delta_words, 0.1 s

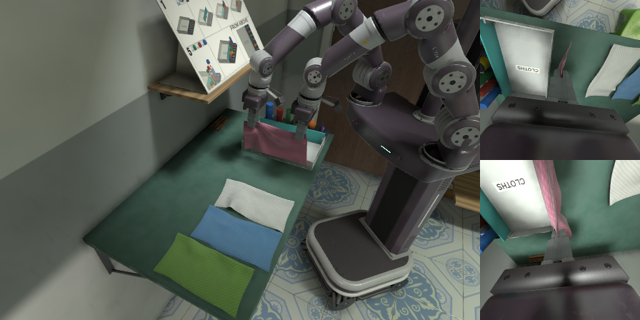R 36 542 865, -13 99 6, -46 0 -89, 2. L 194 540 781, -7 100 4, -47 0 -88, 3. Base. Camera 704, -1 64 77, 100 1 0

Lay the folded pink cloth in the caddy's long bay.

R right 11 up 1 away 24 tipaway 0 close 2 L right 12 away 23 tipaway 0 close 3 B500500500
